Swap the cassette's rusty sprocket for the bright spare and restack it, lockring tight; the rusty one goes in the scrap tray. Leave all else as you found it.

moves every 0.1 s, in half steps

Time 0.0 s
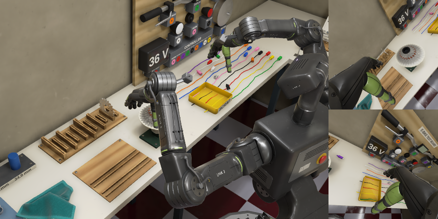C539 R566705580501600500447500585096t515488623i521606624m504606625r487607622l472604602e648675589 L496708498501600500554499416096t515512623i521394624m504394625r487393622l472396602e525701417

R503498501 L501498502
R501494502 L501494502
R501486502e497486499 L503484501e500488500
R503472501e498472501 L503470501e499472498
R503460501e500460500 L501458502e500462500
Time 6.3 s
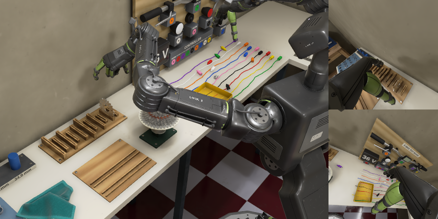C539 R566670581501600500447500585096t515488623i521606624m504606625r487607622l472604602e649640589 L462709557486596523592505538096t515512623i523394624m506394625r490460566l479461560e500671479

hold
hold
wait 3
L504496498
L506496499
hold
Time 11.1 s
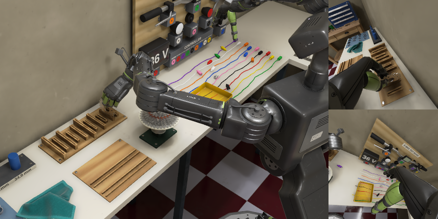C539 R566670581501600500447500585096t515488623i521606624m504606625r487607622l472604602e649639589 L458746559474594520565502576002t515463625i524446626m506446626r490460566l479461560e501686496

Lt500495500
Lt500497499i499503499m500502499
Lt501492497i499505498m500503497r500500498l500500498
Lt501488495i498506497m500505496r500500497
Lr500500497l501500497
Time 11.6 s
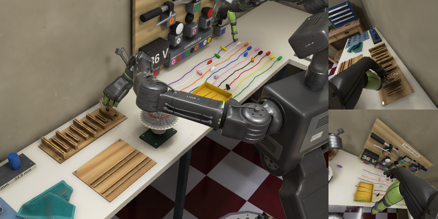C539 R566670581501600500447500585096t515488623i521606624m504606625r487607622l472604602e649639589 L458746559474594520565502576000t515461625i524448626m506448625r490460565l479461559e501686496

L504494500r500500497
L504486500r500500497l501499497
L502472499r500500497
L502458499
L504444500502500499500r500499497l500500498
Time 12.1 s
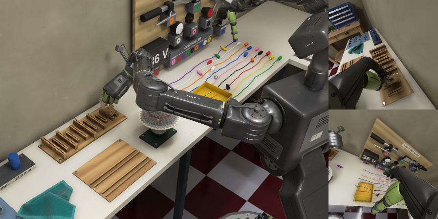C539 R566670581501600500447500585096t515488623i521606624m504606625r487607622l472604602e649639589 L458741559474595520565502576000t515461624i524448626m507448625r490460560l479460554e501684495

L506434499
L519434501503500494500e503470496
L539436505508502485500m499505498r500499498l500499498e502468490
L558446508513504477500e500474487
L571460510515504472500
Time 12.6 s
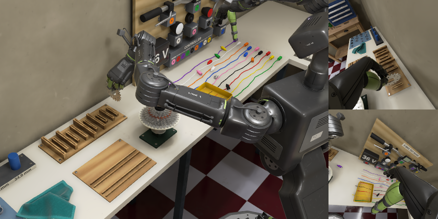C539 R566670581501600500447500585096t515488623i521606624m504606625r487607622l472604602e649639589 L465725561485595526565490575000t515461624i524448626m507448625r490459557l478459552e501676492

L576470512516502469500r499499499l500499499
L577472514517504468500
L579474513517504468500
L576476512517504468500
L576476512517504468500
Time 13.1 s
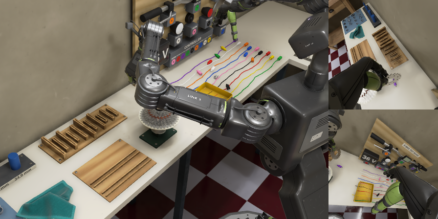C539 R566670581501600500447500585096t515488623i521606624m504606625r487607622l472604602e648640589 L487718565513590541560460569000t515461624i524448626m506448625r490458556l478458551e500676488

L578476511516504467500
L576476512515504468500e499500494
L574476513516504469500e499498494
L567480512514504475500
L552484509511504478500
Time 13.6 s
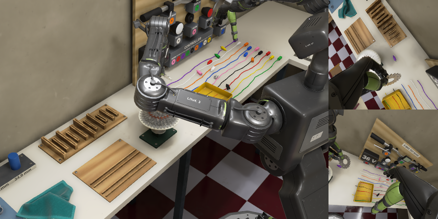C539 R566670581501600500447500585096t515488623i521606624m504606625r487607622l472604602e648640589 L506712569536577552548437560000t515461624i524448626m506448625r489458556l478458551e500676486

L532490506508502485500
L516494501
hold
hold
hold
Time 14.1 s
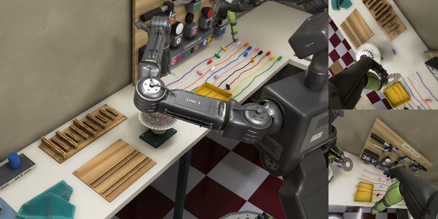C539 R566670581501600500447500585096t515488623i521606624m504606625r487607622l472604602e648640589 L512711570543571555543430557000t515461624i524448626m506448625r489458556l478458551e499677485

B500502501
B498509505
B496518511
B494528517
B493536522
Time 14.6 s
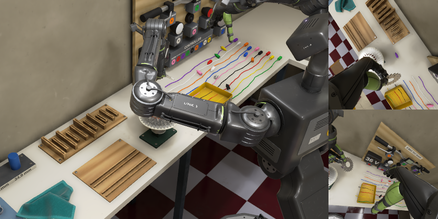C539 R559670575500600500444500583096t515488623i521606624m504606625r487607622l472604602e640639584 L506711562541572556542430559000t515461624i524448626m506448625r489458556l478458551e495677476

B491544526
B489550529
B488553531
B488556534
B488558535
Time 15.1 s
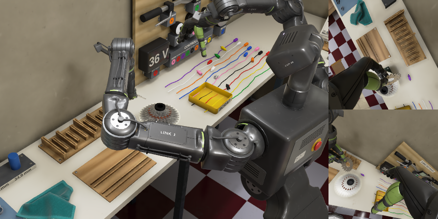C539 R530670545501600500435500576096t515488623i521606624m504606625r487607622l472604602e611639565 L478711527535572560534430563000t515461624i524448626m506448625r489458556l478458551e478677441

B488557534
B488555533
B489551530
B490546528
B491540524
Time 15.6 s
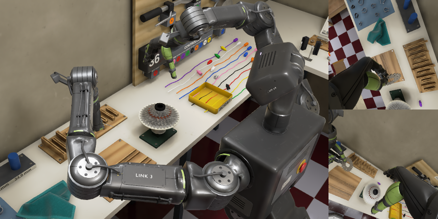C539 R504670511501600501427500568096t515488623i521606624m504606625r487607622l472604602e582640541 L454711487528571564527430566000t515461624i524448626m506448625r489458556l478458551e465677402

B493532520
B495523514
B497514508
hold
hold
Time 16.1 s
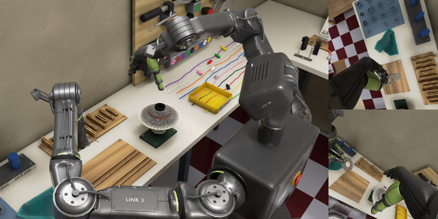C539 R495670497501600501423500564096t515488623i521606624m504606625r487607622l472604602e572640531 L447711470525571566523430567000t515461624i524448626m506448625r489458556l478458551e461677387

hold
hold
hold
hold
hold
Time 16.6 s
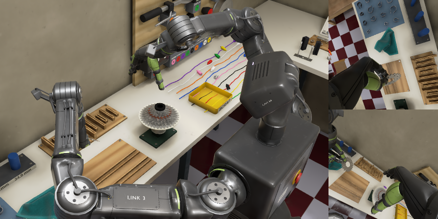C539 R496670497501600501423500564096t515488623i521606624m504606625r487607622l472604602e572640530 L447711471525571566524430567000t515461624i524448626m506448625r489458556l478458551e461677386

hold
hold
hold
hold
Ri499500500m500491500r500498500
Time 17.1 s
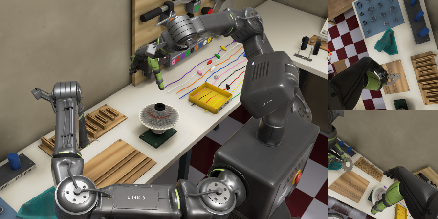C539 R496670498501600501423500564096t515488623i521606624m504606625r487607622l472604602e572640530 L447711471525571565524430567000t515461624i524448626m506448625r489458556l478458551e461677386

Ri497500500m500470494r500475500l501490505
Ri495500500m501448474r501445484l504460505
Rm502451454r502442458l507438483 Lt502489496i499505498r500499500
Ri497500500m502473459r502465448l506451456
Rm501492477r501489468l503479457
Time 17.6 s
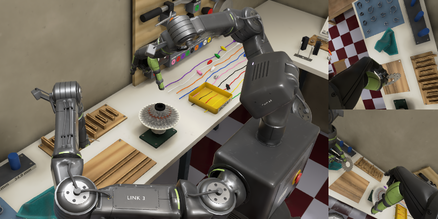C539 R496670498501600501423500564072t515488623i516604624m506545582r489541581l478540585e572640530 L447711471525571566524430567000t515460624i524448626m506448625r490457556l478458551e461677386

Rl500499478
Rr501500498l500500495
Rr501500498l500500498 L503502501
Rr500500498 L502516499
Rr500501497l500501497 L502534499
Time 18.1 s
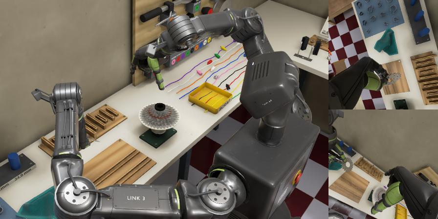C539 R496670498501600501423500564072t515488623i515605624m506544575r490540569l479538562e572640530 L447712471525571566524430567000t515460624i524448626m506448625r490457556l478458551e461678386

L502554499
Rr500500498 L500570500
L500580500
L500582500
L502580499
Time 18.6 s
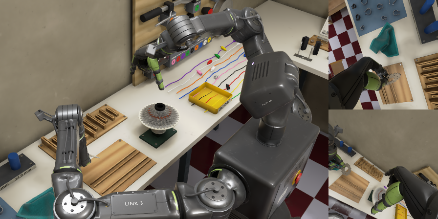C539 R496670497501600501423500564072t515488623i515605624m506544575r490540566l478539560e572640530 L447732471525571565524430567000t516460624i524448626m506448625r490457556l478458551e461686384

L501574497e501524493
L500556500503500501500
L500538500
L504518498
hold
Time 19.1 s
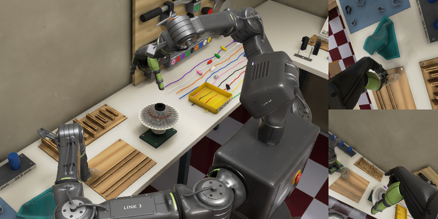C539 R496670497501600501423500564072t515488623i515605624m506544575r490540566l478539560e572640530 L446747471525571566524429567000t516460624i524448626m506448625r490457556l478458551e461691383

L503496501
hold
L503500501
L504516503
L504528503
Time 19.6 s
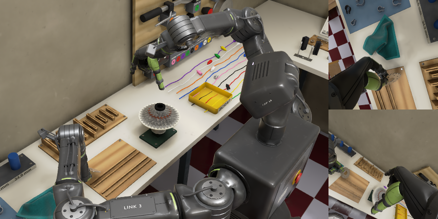C539 R496670498501600501423500564072t515488623i515605624m506544575r490540566l478539560e572640530 L446748471524571566524429567000t516460624i524448626m506448625r490457556l478458551e461692383

L504526503
L503516501
hold
hold
hold
